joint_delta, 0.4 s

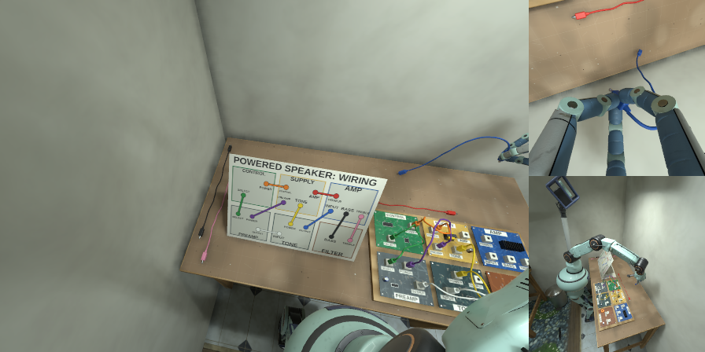R joints 42 48 58 26 72 -99, 543 -365 260, 25 27 -93, 61 71 37, 4, tips 0 -5 143, 11 4 146, -12 5 145. Torso joints 316. Base. Camera 37 224 754, 53 11 -84, 20 -98 0

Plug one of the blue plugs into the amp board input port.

R615579397598652471496t500502499i478496487m522496488 B500500500
